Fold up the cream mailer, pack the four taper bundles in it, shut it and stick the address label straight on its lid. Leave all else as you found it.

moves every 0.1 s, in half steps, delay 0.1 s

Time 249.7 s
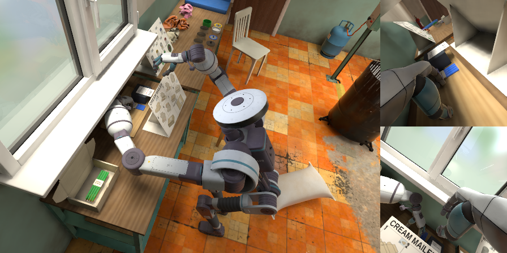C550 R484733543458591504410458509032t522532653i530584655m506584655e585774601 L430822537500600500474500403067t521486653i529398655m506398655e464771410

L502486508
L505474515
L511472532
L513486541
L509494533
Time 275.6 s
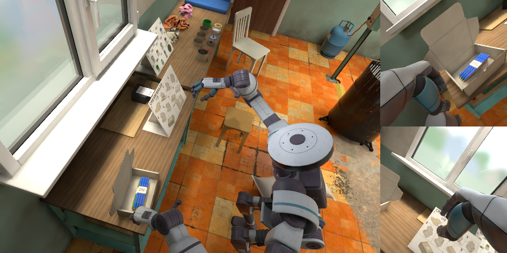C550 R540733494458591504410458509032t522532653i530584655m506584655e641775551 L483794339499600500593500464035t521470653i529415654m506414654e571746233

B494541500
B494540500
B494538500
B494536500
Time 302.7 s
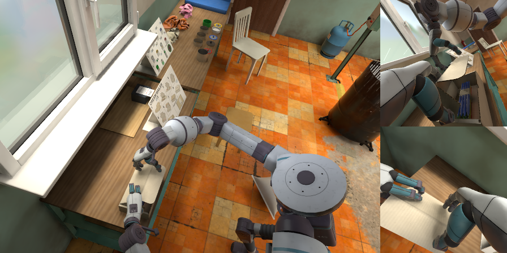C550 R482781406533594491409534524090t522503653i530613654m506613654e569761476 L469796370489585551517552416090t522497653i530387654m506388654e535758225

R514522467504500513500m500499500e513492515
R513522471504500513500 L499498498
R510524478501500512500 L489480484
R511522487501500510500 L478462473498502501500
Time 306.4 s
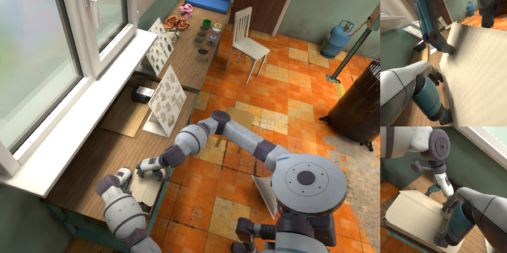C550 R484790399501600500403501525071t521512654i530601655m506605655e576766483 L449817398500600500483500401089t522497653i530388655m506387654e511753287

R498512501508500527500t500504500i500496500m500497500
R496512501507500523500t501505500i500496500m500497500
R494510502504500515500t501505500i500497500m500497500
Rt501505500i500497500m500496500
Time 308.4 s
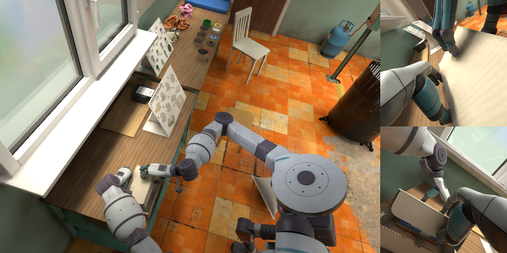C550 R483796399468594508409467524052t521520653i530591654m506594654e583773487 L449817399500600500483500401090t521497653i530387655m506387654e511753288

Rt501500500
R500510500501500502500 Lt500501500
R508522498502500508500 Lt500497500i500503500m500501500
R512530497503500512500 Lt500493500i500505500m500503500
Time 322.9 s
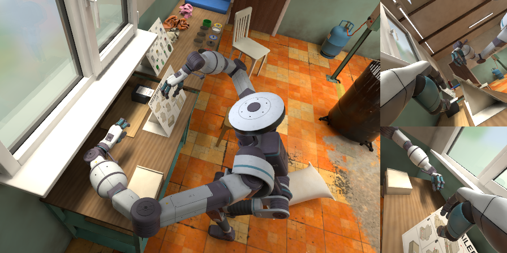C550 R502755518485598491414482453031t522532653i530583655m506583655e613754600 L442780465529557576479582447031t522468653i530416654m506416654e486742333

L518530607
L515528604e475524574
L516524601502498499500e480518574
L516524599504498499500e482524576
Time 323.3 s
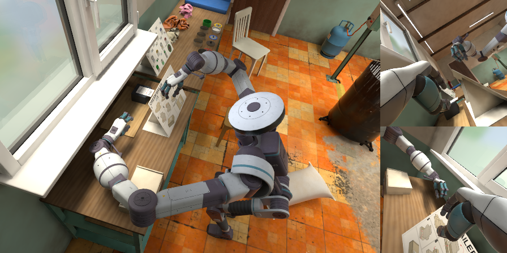C550 R501755519485598491414482453031t522532653i530583655m506583655e612754600 L444786486530557577479582447031t522468653i530416654m506416654e481746348

L516524599e485528577
L516530601e487532579
L516526599502498499500e489528580
L519528595
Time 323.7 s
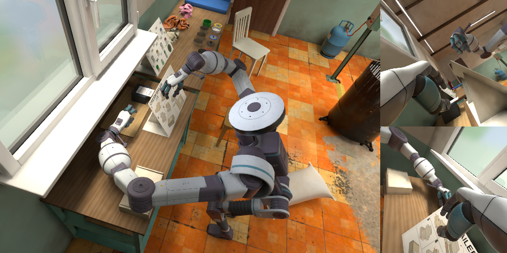C550 R501755518485598492414483453031t522532653i530583655m506583655e612754600 L447791506531555578479583449031t522468653i530416654m506416654e477752365

L523526587502498499500
L525526582502498499500
L527528580
L527526580502498499500e504526565
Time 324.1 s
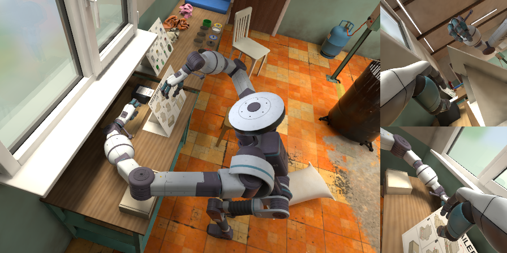C550 R502755518485598492414482453031t522532653i530583655m506583655e612754600 L451796524531554578480584450031t522468653i530416654m506416654e477758379

L529526579e506524565
L529524579502500499500e509524568
L528526577
L525526574
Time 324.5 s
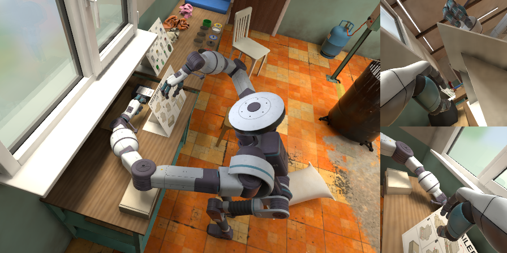C550 R502755518485598492414482453031t522532653i530583655m506583655e612754600 L457801540531553579480585450031t522468653i530416654m506416654e478763394

L516516548
hold
hold
hold
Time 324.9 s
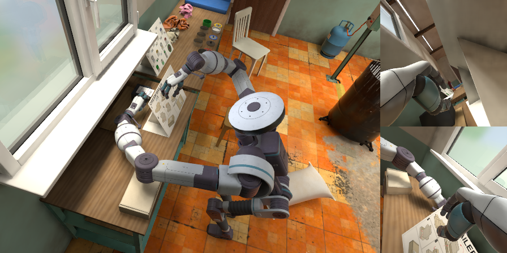C550 R502755519485598491414482453031t522532653i530583655m506583655e613754600 L459804549531553579480585450031t522468653i530416654m506416654e479765399

hold
hold
L501502502
L501502502
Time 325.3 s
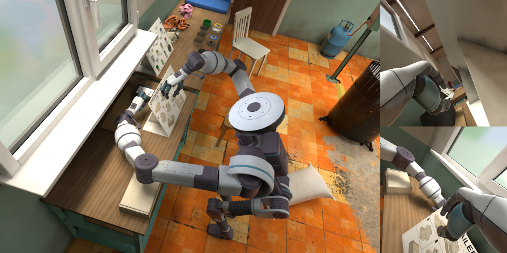C550 R502755519485598491414482453031t522532653i530583655m506583655e613754600 L459804548531553579481585451031t522468653i530416654m506416654e479766399

hold
hold
L502508516498496484500t500502500i500498500m500498500
L507514531494492471500
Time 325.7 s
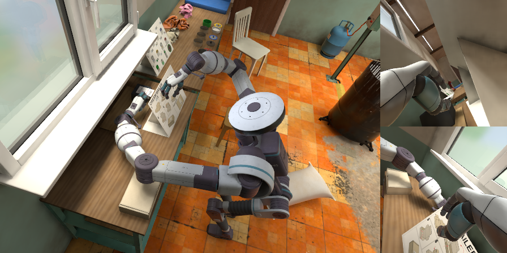C550 R502755518485598491414482453031t522532653i530583655m506583655e613754600 L459804549531553579481585450032t522468653i530416654m506416654e480766400

L512518540492492463500
L511514538492492465500
L510514537494492473500
L508512535494494479500
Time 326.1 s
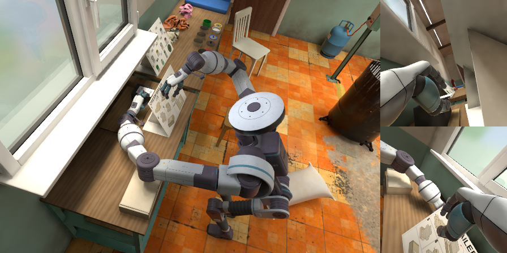C550 R502755519485598491414482453031t522532653i530583655m506583655e613754600 L462808557540548578505584446035t521470653i530414654m506414654e482772405

L508508537495498483500
L507510533496498485500
L504506522e507504523
Le502500508
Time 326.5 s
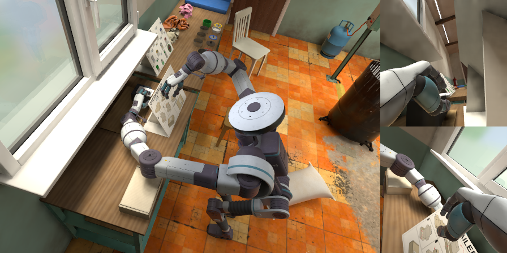C550 R502755519485598491414482453031t522532653i530583655m506583655e613754600 L463809564544546577516581443035t521470653i530414654m506414654e484773412

L500498500
hold
hold
hold
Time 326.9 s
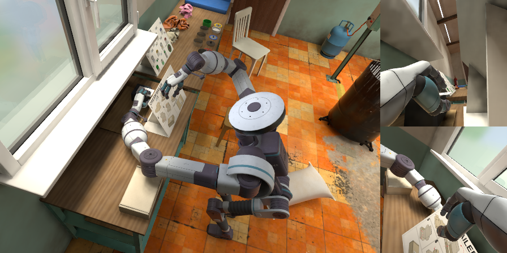C550 R502755518485598491414482453031t522532653i530583655m506583655e613754600 L463809564543546578516581443035t521470653i530414654m506414654e484773412

L501500510
L504502522
L506502529
L506504527
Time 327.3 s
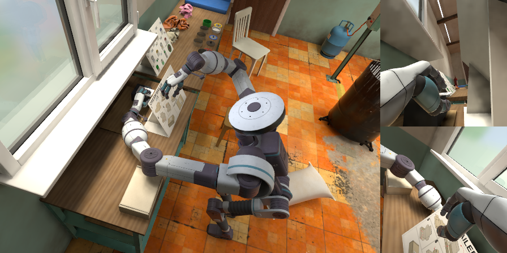C550 R502755518485598492414482453031t522532653i530583655m506583655e613754600 L464810567543546578516581443035t521470653i530414654m506414654e485774416

L503502526
L505502524
L502502516
hold
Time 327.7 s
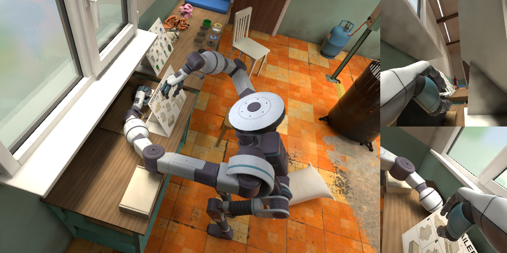C550 R502755518485598491414482453031t522532653i530583655m506583655e613754600 L464810572543546578516581443035t521470653i530414654m506414654e487775421

hold
hold
L500498500501500498500
hold
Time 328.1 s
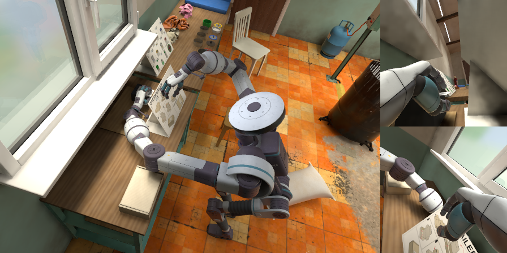C550 R502755518485598491414482453031t522532653i530583655m506583655e613754600 L464810572543546578516581443035t521470653i530414654m506414654e487775421

L500500500500500500500t499496501i501503500
Lt500493500i501507499
Lt500492499
Lt501491499i500507498
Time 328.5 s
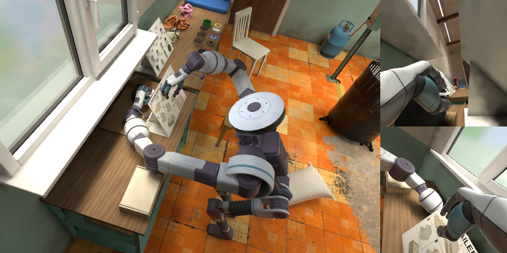C550 R502755518485598491414482453031t522532653i530583655m506583655e613754600 L464810572543545578517581444028t521465654i531419654m506414654e487775421

Lt501491499i500507498
Lt501492499i500507498
Lt501492499i500507498
Lt501492499i500506498
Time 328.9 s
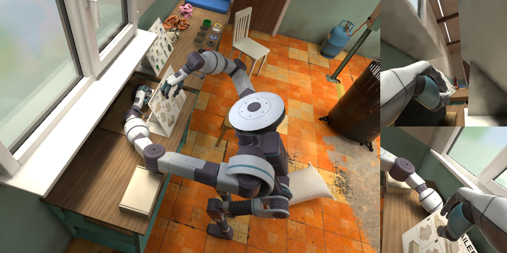C550 R502755518485598491414482453031t522532653i530583655m506583655e613754600 L464810572543545578517581444014t523455652i531428651m506414654e487775421

Lt502492498i500506497
Lt502492498i500506497
Lt501491497i499506497
Lt500491497i499506497
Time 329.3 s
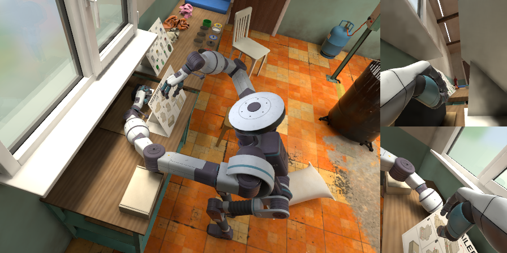C550 R502755518485598491414482453031t522532653i530583655m506583655e613754600 L464810572543545578517581444005t524448651i531433649m506414654e487775421

L500500500t500490496
Lt500489496
hold
L498500499t500489495
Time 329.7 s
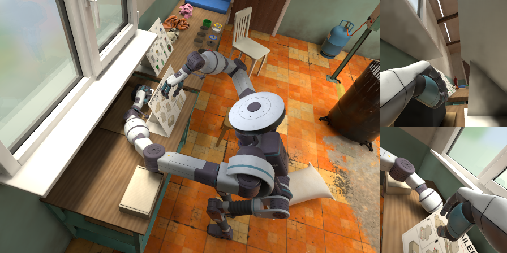C550 R502755518485598491414482453031t522532653i530583655m506583655e613754600 L464810572543545578517581444004t523447651i530432649m506414654e487775421

hold
hold
L496492501501500498500
L494482500503498495500
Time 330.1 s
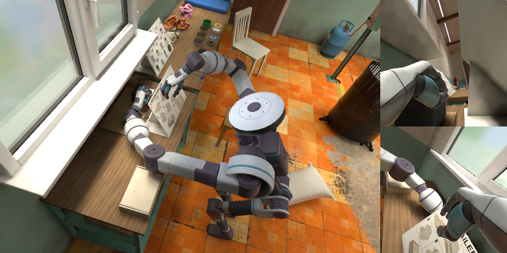C550 R502755518485598491414482453031t522532653i530583655m506583655e613754600 L464810572544545578517581444004t523447651i530432649m506414654e487775421

L490474501504498491500
L488474501505496488500
L484472502504496486500e497498503
L485472504506496484500e499498502
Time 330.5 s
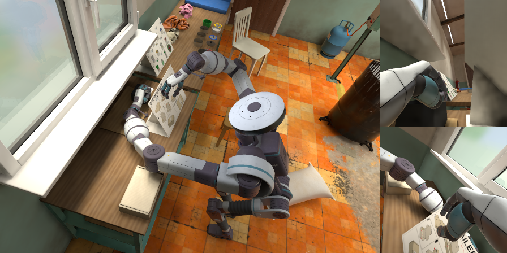C550 R502755518485598491414482453031t522532653i530583655m506583655e613754600 L463805572545540580523581447003t522446650i530432649m506414654e487775420

L483466505506496484500
L485470504506496484500
L488480503503496489500
hold
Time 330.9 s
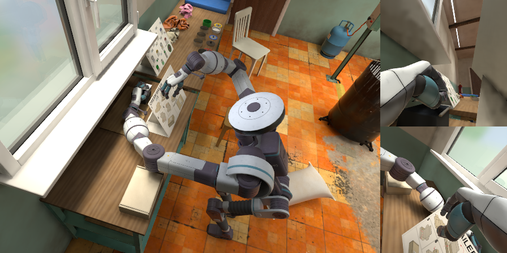C550 R502755518485598491414482453031t522532653i530583655m506583655e612755600 L459798573546532583534580451003t522446650i530432649m506414654e487775420

hold
hold
hold
hold
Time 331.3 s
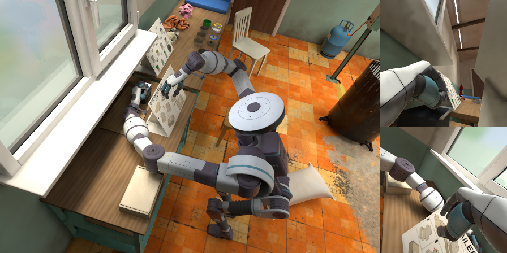C550 R502755518485598491414482453031t522532653i530583655m506583655e612755600 L459798573546531583535580451003t522446650i530432649m506414654e487775420

L502498499
hold
hold
hold
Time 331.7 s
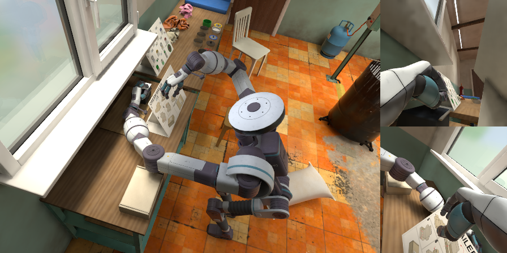C550 R502755518485598491414482453031t522532653i530583655m506583655e612755600 L459798573546531583535580451003t522446650i530432649m506414654e487775420

L490478486
L481456468497500503500
L471442450495500504500
L472448437495502505500
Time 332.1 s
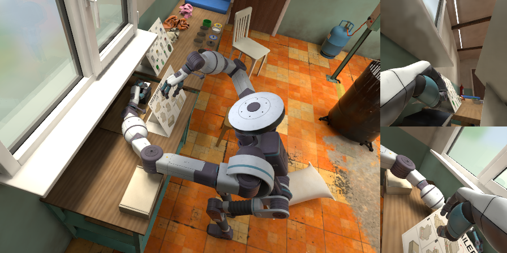C550 R501755519485598491414482453031t522532653i530583655m506583655e613755600 L456791568546533583534579449003t522446650i530432649m506414654e483770413

L467460420497502505500
L464468404497502505500e473454412
L461472393497502505500
L462470390498504507500
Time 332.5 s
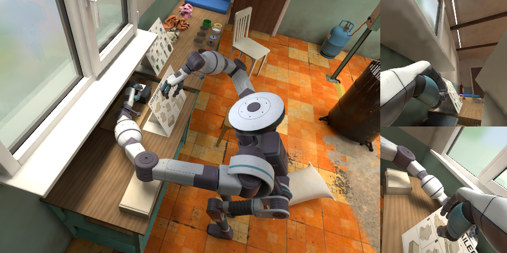C550 R501755519485598491414482453031t522532653i530583655m506583655e613754600 L450784550545537582531579448003t522446650i530432649m506414654e478761395

L463472392496504507500
L465472393
L475480389497502503500e496462405
L484488386496500501500e500466398
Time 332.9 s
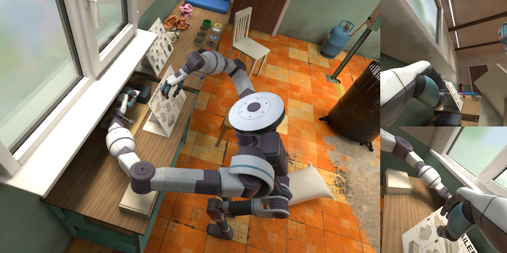C550 R502755519485598491414482453031t522532653i530583655m506583655e613754600 L443779527544540580528579445003t522446650i530432649m506414654e477754376

L494494383496500499500e505472395
L500500384495498497500e511476393
L500500384495498497500
L502500383495498495500
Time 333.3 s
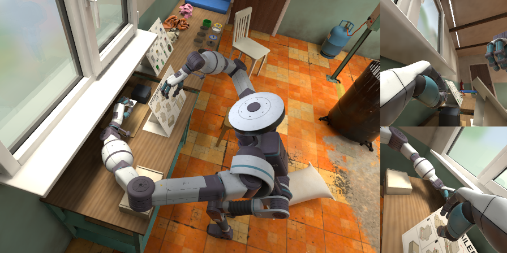C550 R501755518484598491414482453031t522532653i530583655m506583655e613754600 L443778503542542580530577444003t522446650i530432649m506414654e479748354

L501500381495498495500
L501500381495498497500
L501502381495498497500e535480403
L502502383495498495500e538476408
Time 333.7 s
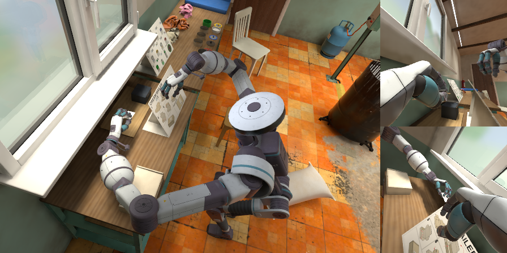C550 R502755518484598491414482453031t522532653i530583655m506583655e613754600 L444778479541543580534574442003t522446650i530432649m506414654e486745332

L502500383495498495500e540476414
L500500384495498497500e546478414
L500502382495498497500e551484415
L502500389497498497500e548482426
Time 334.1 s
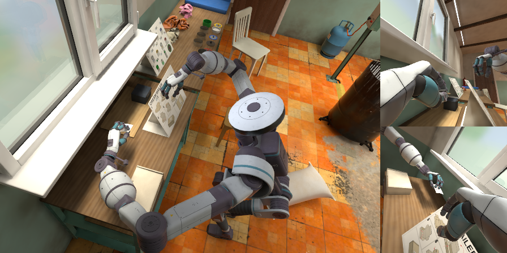C550 R501755518484598491414482453031t522532653i530583655m506583655e613754600 L445778455540545580537572441003t522446650i530432649m506414654e496741314

L501504429497498497500e529490456
L501500473e510498485
hold
L499502502
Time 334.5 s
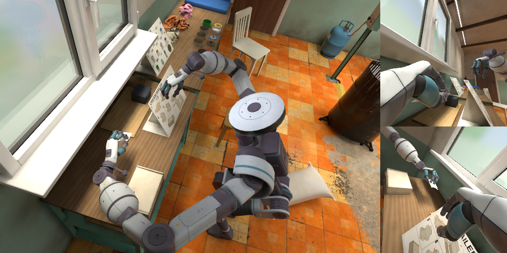C550 R502755518485598491414482453031t522532653i530583655m506583655e613755600 L446779446540545580539570441003t522446650i530432649m506414654e500740308

hold
hold
hold
L498500499
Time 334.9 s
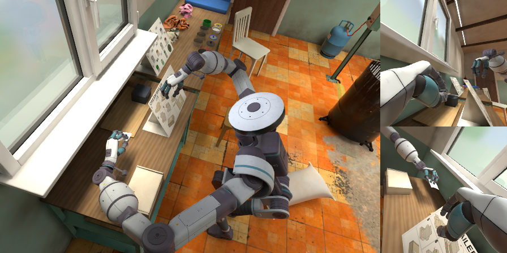C550 R502755518485598491414482453031t522532653i530583655m506583655e612755600 L446778446540545580539570441003t522446650i530432649m506414654e500740308

hold
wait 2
B499501500
B494505500
B488511500
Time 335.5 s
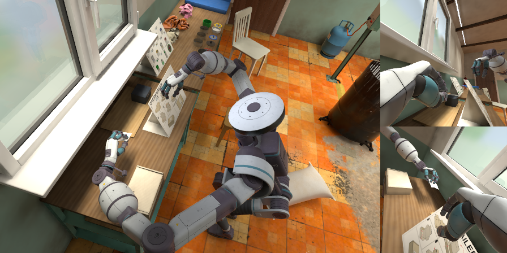C550 R502755518485598491414482453031t522532653i530583655m506583655e613755600 L445779446540545580539570441003t522446650i530432649m506414654e501740307

L503498497 B480518500
B474524499
B468529499
B464532499
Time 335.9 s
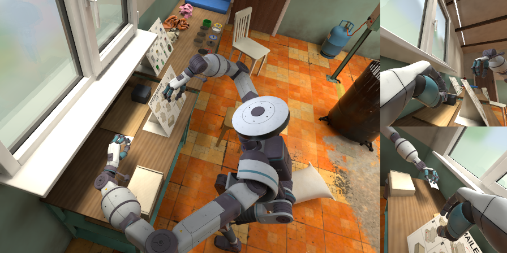C550 R508755509485598491414482453031t522532653i530583655m506583655e620755588 L452779436540545580539570440003t522446650i530432649m506414654e507740297

B461535500
B459537499
B458538499
B458538499
